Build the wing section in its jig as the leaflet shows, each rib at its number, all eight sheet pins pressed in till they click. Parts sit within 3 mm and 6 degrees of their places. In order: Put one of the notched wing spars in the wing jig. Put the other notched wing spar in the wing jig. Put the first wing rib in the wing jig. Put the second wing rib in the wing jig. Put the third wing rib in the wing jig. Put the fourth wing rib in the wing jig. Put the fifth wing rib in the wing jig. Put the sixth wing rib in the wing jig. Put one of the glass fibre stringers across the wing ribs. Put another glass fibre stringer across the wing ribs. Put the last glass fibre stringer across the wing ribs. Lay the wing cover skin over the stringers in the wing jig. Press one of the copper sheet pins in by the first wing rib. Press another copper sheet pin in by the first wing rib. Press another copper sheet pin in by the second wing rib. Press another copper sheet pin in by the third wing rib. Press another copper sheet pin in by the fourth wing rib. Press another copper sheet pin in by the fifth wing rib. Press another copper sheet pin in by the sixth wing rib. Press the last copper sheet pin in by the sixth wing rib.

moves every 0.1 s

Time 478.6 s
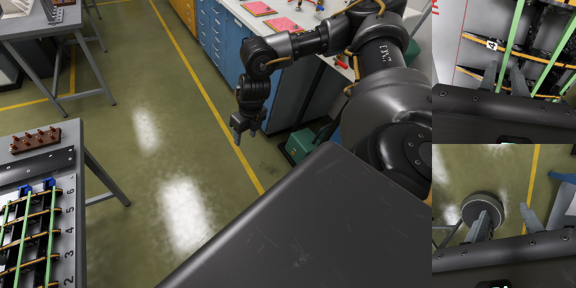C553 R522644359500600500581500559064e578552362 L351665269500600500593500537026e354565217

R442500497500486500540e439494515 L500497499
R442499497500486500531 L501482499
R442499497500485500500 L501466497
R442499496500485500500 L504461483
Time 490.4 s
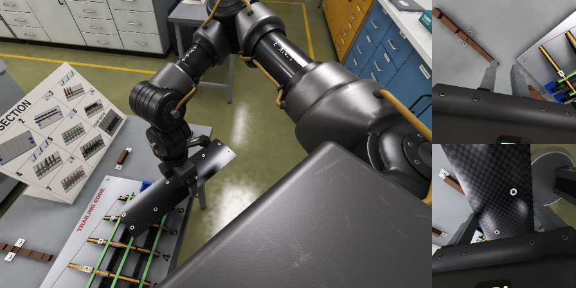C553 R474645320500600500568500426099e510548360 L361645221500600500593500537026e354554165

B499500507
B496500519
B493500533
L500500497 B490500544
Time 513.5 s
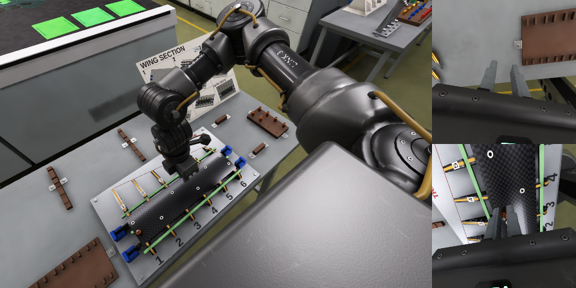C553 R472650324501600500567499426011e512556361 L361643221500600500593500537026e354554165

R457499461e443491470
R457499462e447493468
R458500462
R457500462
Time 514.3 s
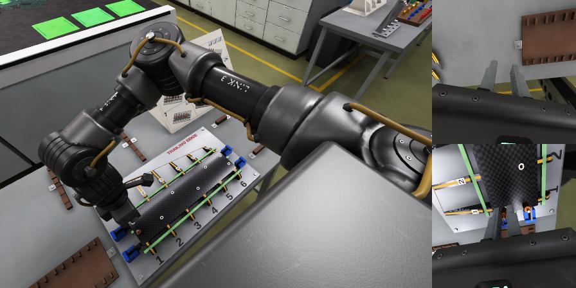C553 R440652295501600500567499426011e476557336 L361643221500600500593500537026e354554165

hold
R501500501
hold
R500500500
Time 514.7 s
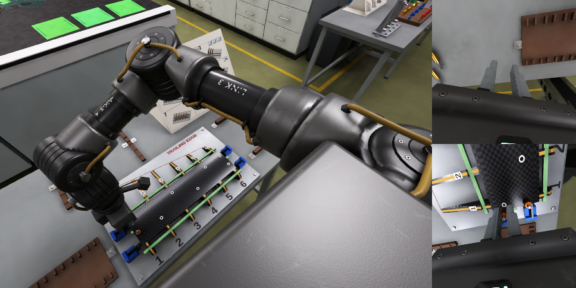C553 R438653294500600500567500426011e475558335 L361643221500600500593500537026e354554165

R500502499
R500505500
R501506501
R501506501
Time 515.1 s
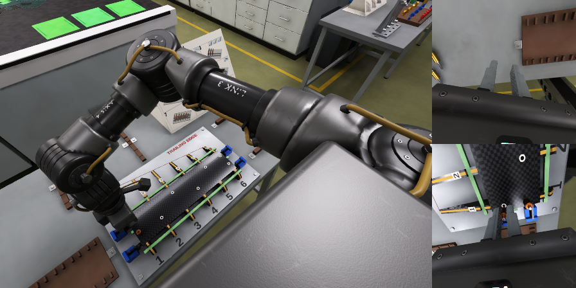C553 R439655294501600500568499426011e475559335 L361643221500600500593500537026e354554165

R501506500
R501506500
R500507500
R500508500
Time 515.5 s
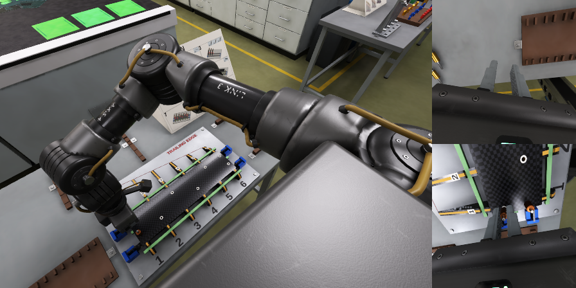C553 R438656295501600500567500426011e475561335 L361643221500600500593500537026e354554165

R500509500
hold
hold
hold
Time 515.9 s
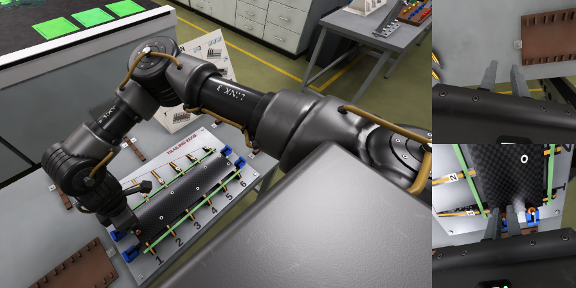C553 R438658295501600500567500426011e475562334 L361643221500600500593500537026e354554165

R500500500
hold
hold
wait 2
R500500500500500500517
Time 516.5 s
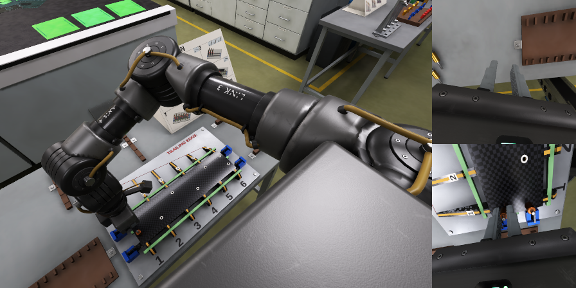C553 R439658295501600500567499426011e475562334 L361643221500600500593500537026e354554165

hold
hold
hold
hold
hold
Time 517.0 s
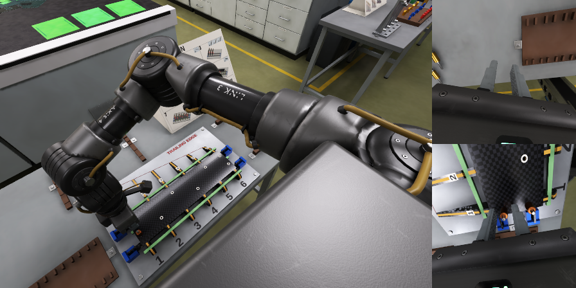C553 R439658295501600500567499426028e475562334 L361643221500600500593500537026e354554165

R501493502
R504479504
R514476513
R527486526
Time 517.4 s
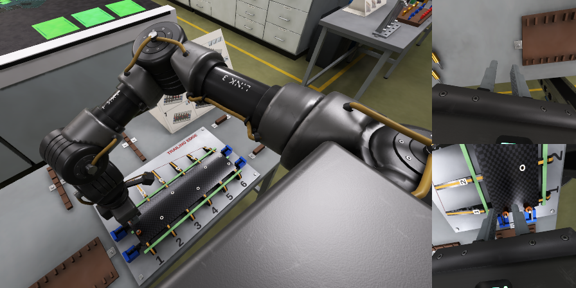C553 R443651298501600500567500426028e478557338 L361643221500600500593500537026e354554165

R537497537500500500500
R540501541e540495535
R540502541e542495533
R539502540e545496531
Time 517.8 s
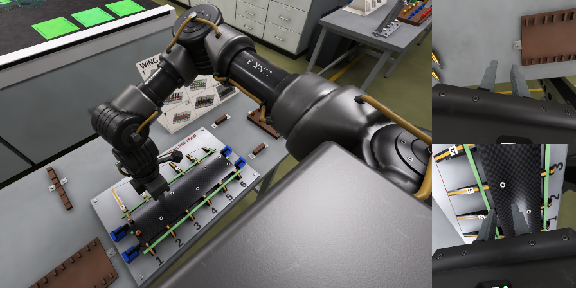C553 R459651315500600500568500426028e494555351 L361643221500600500593500537026e354554165

R540502540
R539502539
R540502541
R540502540
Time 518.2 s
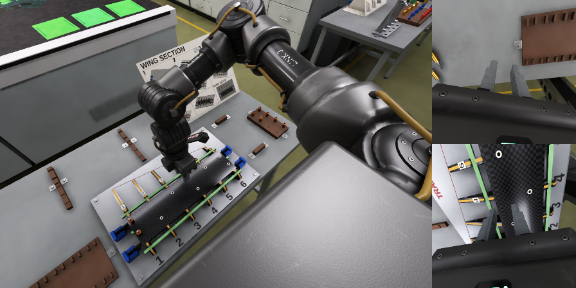C553 R475652331500600500568500426028e515555362 L361644221500600500593500537026e354555165

R540502541e553495515
R539502540
R539501540
R539502540
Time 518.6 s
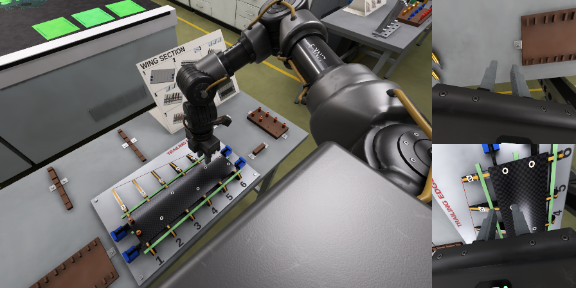C553 R492653348501600500568500426028e538554367 L361644221500600500593500537026e354555165

R540502541
R540502540
R539502540e542496497
R539502540
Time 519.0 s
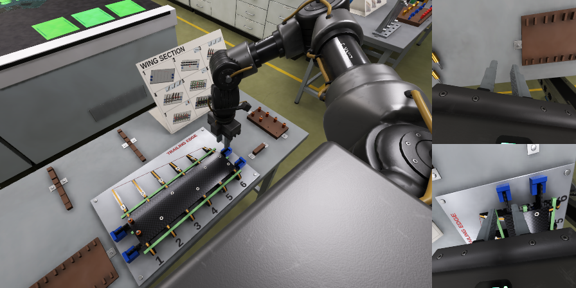C553 R508654365500600500568499426028e558553367 L361644221500600500593500537026e354554165

R538501540
R539501540
R539502540
R539502540
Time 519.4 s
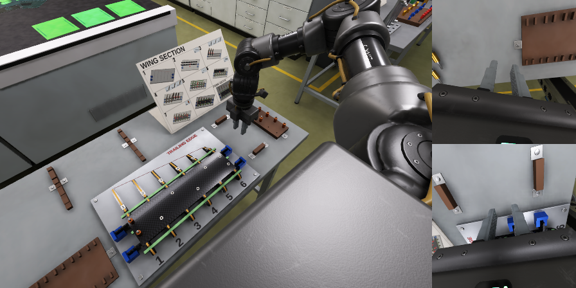C553 R525654382500600500568499426028e572553364 L361644221500600500593500537026e354555165

R540502540
R540502540
R539502540
R536502538
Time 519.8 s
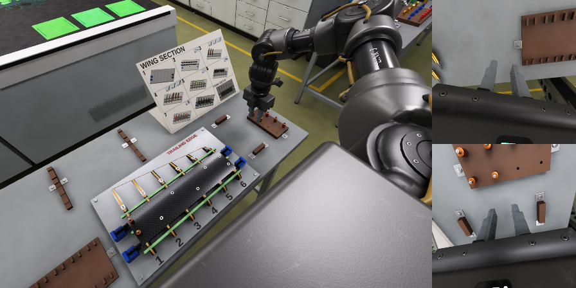C553 R542655398500600500568499426028e579554362 L361644221500600500593500537026e354555165

R529501530
R517500517
R508500509
R506500506
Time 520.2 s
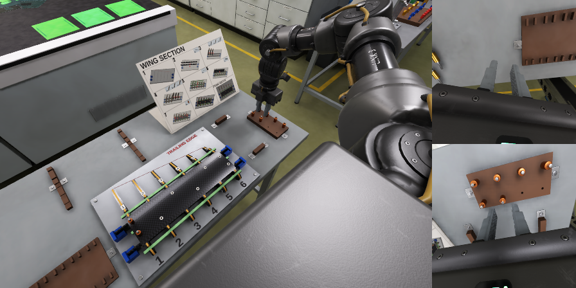C553 R549656405501600500568499426028e579555362 L361644221500600500593500537026e354555165

R504500505
hold
hold
hold
hold
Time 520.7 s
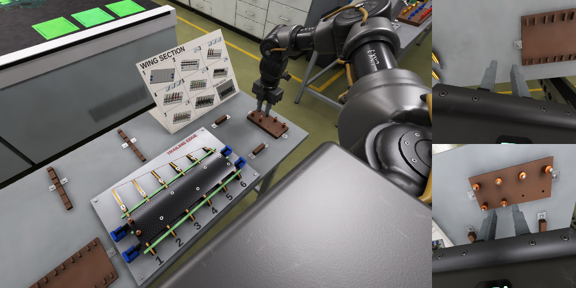C553 R549656406501600500568499426028e578555362 L361644221500600500593500537026e354555165

R500510499500501501500
R500521500
R501524500
R500520501
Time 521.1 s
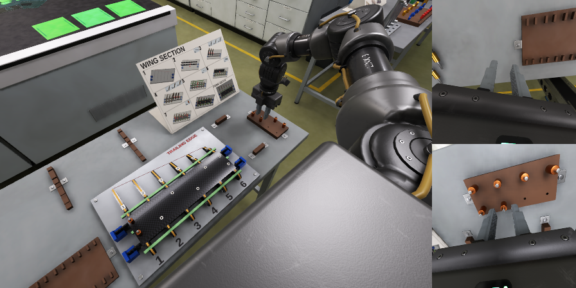C553 R550662406500600500567500426028e577559362 L361644221500600500593500537026e354555165

R499516500
R500514499
R500508499
R500503500
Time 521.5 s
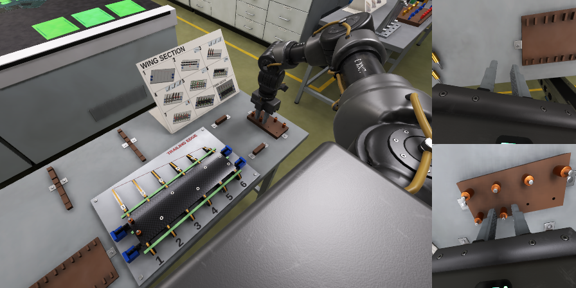C553 R550668406500600500567500426028e575563363 L361644221500600500593500537026e354555165

hold
R500500500500500500472
hold
hold
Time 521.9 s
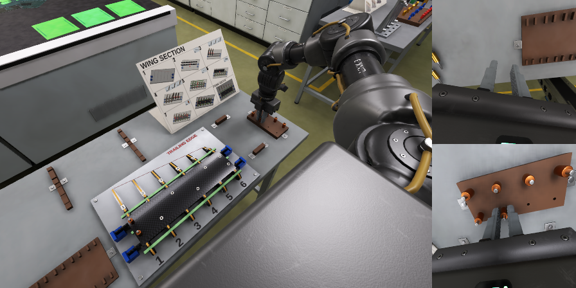C553 R549668406500600500567500426012e575563363 L361644221500600500593500537026e354555165

hold
hold
hold
R501483500
R499466499
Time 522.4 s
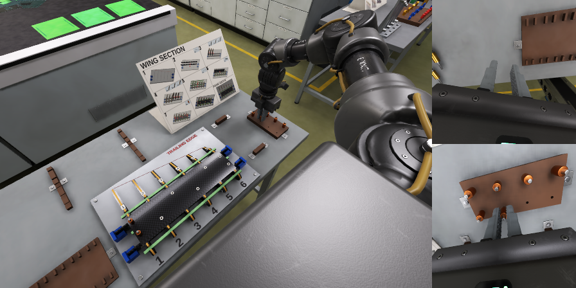C553 R550664406500600500567500426011e576561362 L361644221500600500593500537026e354555165

R493458491
R486461481
R476474470e508484496
R468490462
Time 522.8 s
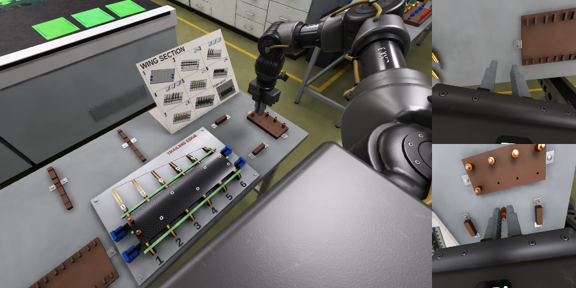C553 R542651397500600501567500426011e582553361 L361644221500600500593500537026e354555165

R464500457
R464501456
R464500456
R465500456e481498506 Le500500499
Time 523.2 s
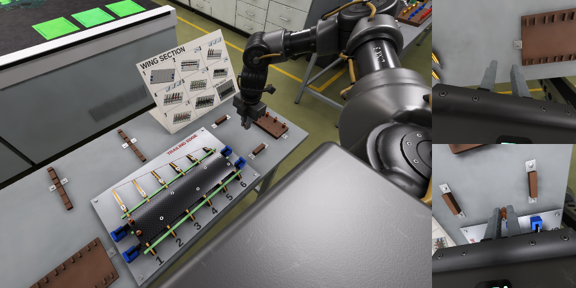C553 R527651379500600501567500426011e579554362 L361644221500600500593500537026e354555165

R465500456
R464500456
R464500457
R464500457
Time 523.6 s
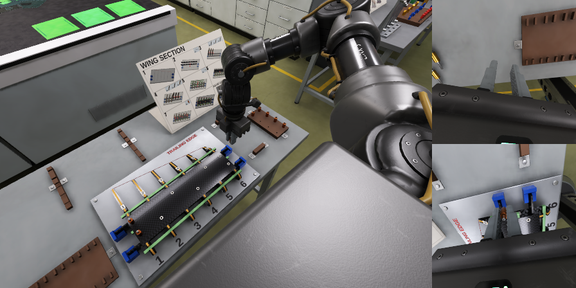C553 R512650361500600500567500426011e567553365 L361643221500600500593500537026e354554165

R465500457e457501506
R464500456e452499505
R464500456
R464500456
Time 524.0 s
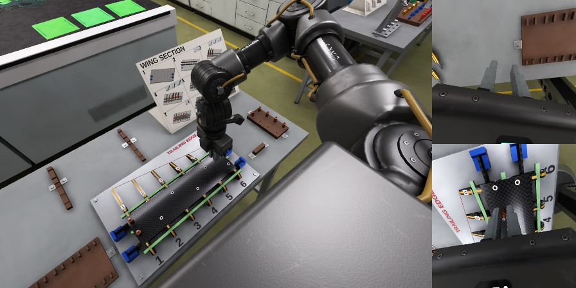C553 R497650343500600500567500426011e548554367 L361643221500600500593500537026e354554165

R464500456
R465500456
R465499457e441502488
R464499457e439500483
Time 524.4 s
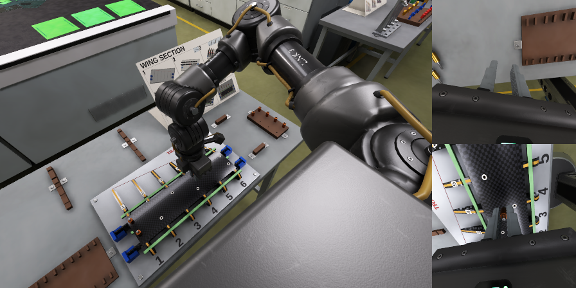C553 R482650325500600500567500426011e524556364 L361643221500600500593500537026e354554165

R464499456
R464500456e440498474
R465500457e443491470
R466500458e447493467
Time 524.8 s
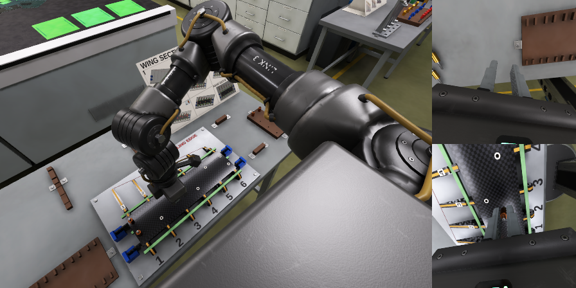C553 R467650307500600500567500426011e498554354 L361643221500600500593500537026e354554165

R473505466e461504473
R479508475
R489507487
hold
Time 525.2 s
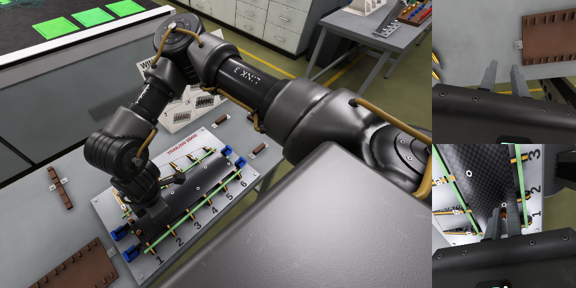C553 R459653298500600500567500426011e486556345 L361643221500600500593500537026e354554165

hold
hold
hold
R500502500
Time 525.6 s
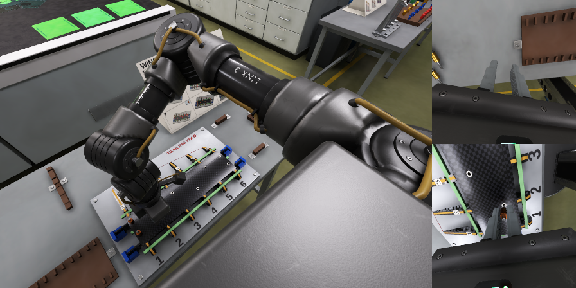C553 R459653298500600500567500426011e486556345 L361643221500600500593500537026e354554165

R500505500
R501506500
R501506500
R500506500
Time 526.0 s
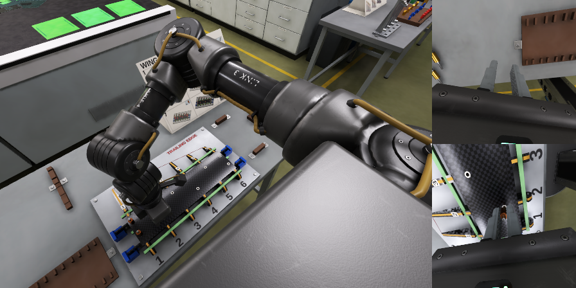C553 R459655298500600500567500426011e486558345 L361643221500600500593500537026e354554165

R500506499
R500506499
R500507499
R501508499
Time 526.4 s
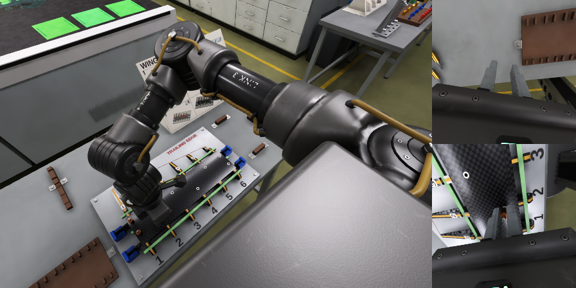C553 R459657298500600500567501426011e485560345 L361643221500600500593500537026e354554165

R501508499
hold
R500500500500500500500
hold
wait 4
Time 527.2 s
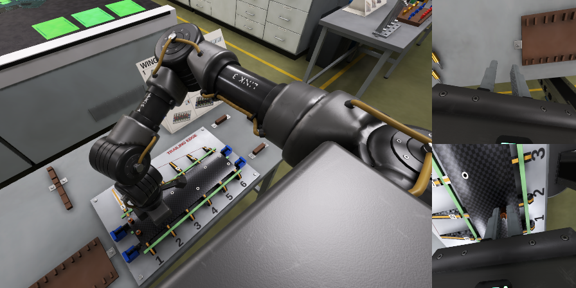C553 R459658298499600501567501426011e486561345 L361643221500600500593500537026e354554165

R500500500500500499517
R500500499
hold
hold
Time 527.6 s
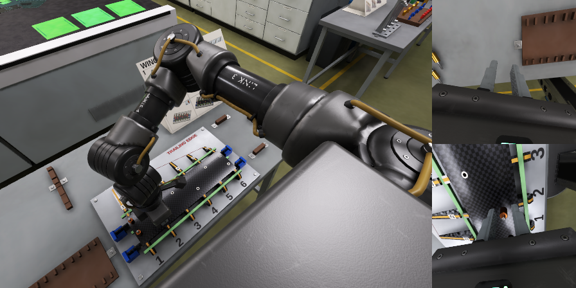C553 R459658298500600501567500426028e485561344 L361643221500600500593500537026e354554165

R501499500
R504488504
R507475510
R516478524
